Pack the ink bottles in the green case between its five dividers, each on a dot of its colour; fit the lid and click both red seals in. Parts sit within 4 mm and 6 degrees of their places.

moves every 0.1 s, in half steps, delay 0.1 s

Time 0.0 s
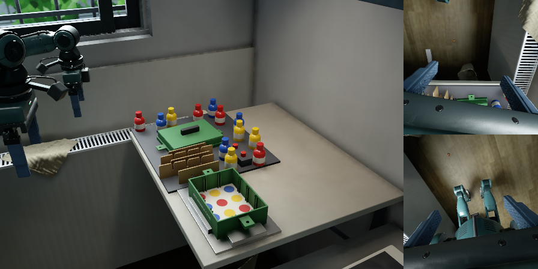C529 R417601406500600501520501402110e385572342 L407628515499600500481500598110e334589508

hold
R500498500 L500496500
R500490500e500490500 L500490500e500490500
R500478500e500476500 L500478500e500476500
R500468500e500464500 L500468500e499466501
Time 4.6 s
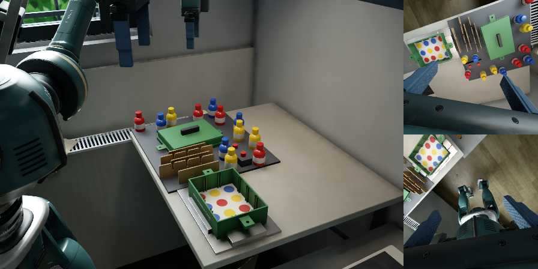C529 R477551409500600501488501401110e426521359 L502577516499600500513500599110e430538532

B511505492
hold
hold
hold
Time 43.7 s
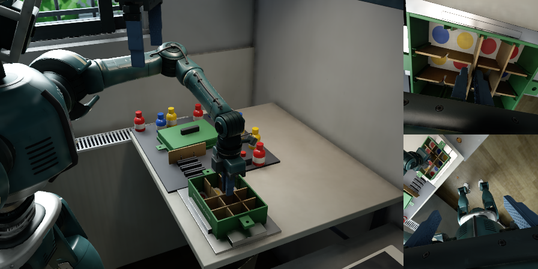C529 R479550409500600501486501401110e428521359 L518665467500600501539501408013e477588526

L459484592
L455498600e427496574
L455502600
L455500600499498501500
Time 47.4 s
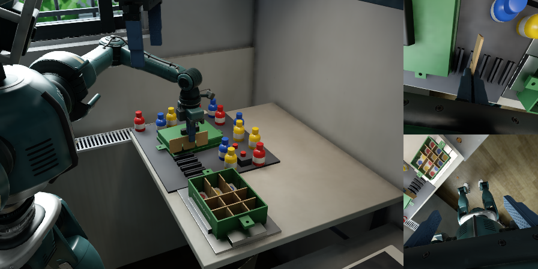C529 R479550409500600501487501401110e428522360 L496658518499600501542501409002e433593556

L540480412500502500500e584474471
L541490410499502499500e583476465
L543496409499502499500e586478457
L541500410e581482452
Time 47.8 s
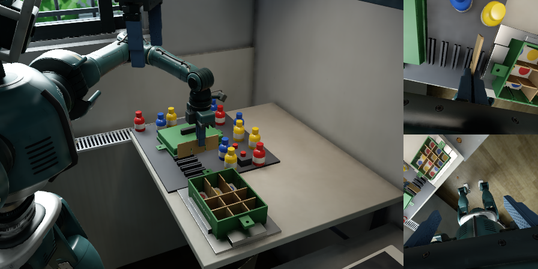C529 R479550409500600501486501401110e428521359 L505655498499600501541501409002e452587549

L540502409500502500500e580486445
L540504412e575492441
L539508416499502499500e567496442
L528514436499502499500e547500454
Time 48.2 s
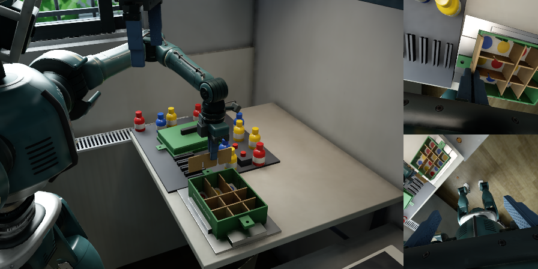C529 R479550409500600501487501401110e428521359 L513657479499600501540501408002e468585536

L518518460e531502466
L509512481
L504502493
hold
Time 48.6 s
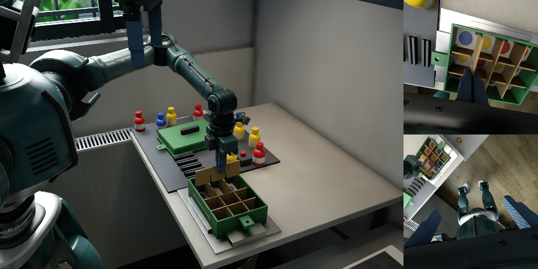C529 R479550409500600501486501401110e428521360 L516659473499600501539501408002e473585531

hold
L499508501
L499516501
L499522501
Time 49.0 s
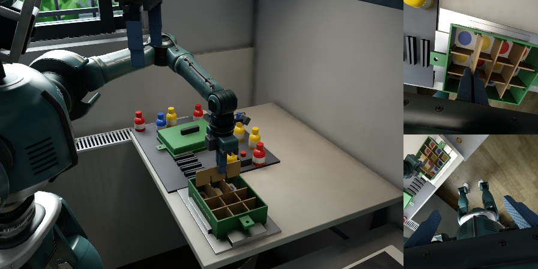C529 R479550409500600501486501401110e428521360 L516661473499600500539501408002e473586531

L499526501
L500532500
L500540500
L500544500
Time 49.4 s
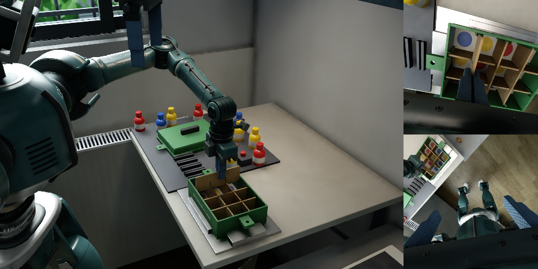C529 R479550409500600501486501401110e428521360 L516666473499600500540501408002e474589530

L500544500
L500538500
L500528500
hold
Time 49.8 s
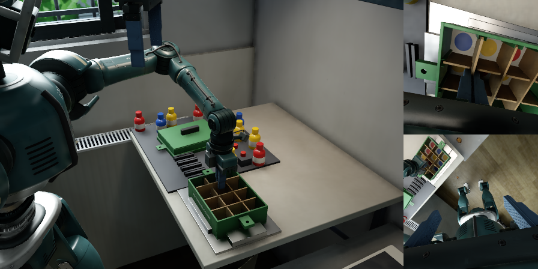C529 R479550409500600501486501401110e428521360 L516675473499600500539501408002e475592529

L499504501
hold
hold
L500500500
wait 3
L500500500500500500511
hold
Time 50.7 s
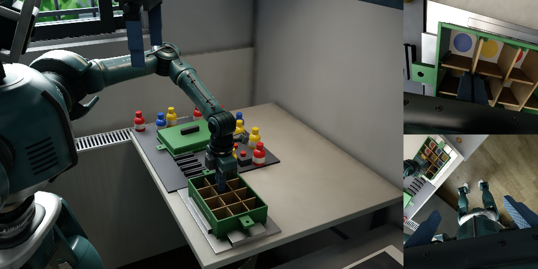C529 R479550409500600501486501401110e428521360 L516675473499600500540501408002e475592529

hold
hold
L500492500
L500474500
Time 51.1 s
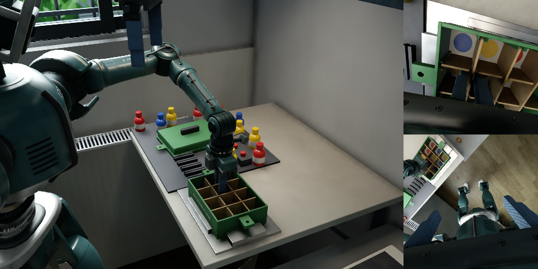C529 R479550409500600501486501401110e428521360 L516675473499600500539501408013e475592529

L502452504
L505430515
L510424536500500500523
L516440563500498500500
